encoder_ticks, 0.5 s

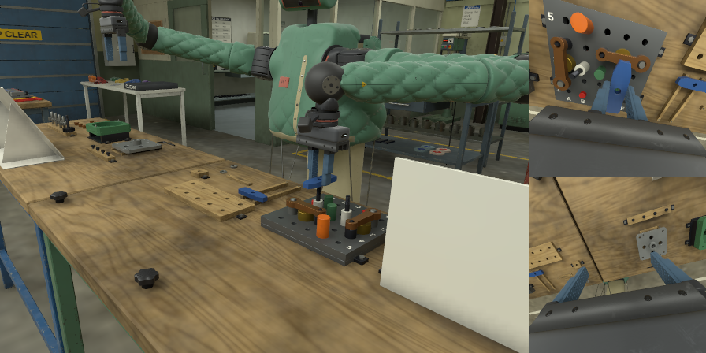R joints 106 48 -85 104 -75 104 -122, 736 -229 363, 0 0 -100, 0 -100 0, 110. L joints 85 87 -86 120 89 -89 35, 585 545 114, 1 0 -100, 5 -100 0, 28. Torso joints 665. Base. Camera 1212 1095 382, -61 -73 -31, -77 64 1
3257,2598,1084,3233,1192,3229,661,110,3017,3040,1072,3410,3060,1038,2452,28,665,0,0,2048

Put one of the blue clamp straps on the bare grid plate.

3257,2598,1084,3233,1192,3229,661,110,3010,3039,1069,3410,3056,1045,2452,0,665,0,0,2048
